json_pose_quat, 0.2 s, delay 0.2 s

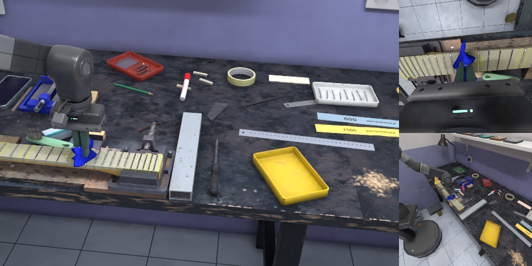R 589 55 81, 1 0 -100, -46 89 0, 3. Camera -52 -660 785, 70 43 -57, 55 -84 4
{"arm": {"position": [0.589, 0.055, 0.081], "rotation": [0.006, -0.238, 0.971, -0.001], "gripper": 0.003}}

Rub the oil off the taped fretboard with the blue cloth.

{"arm": {"position": [0.573, 0.093, 0.077], "rotation": [0.003, -0.238, 0.971, 0.000], "gripper": 0.004}}
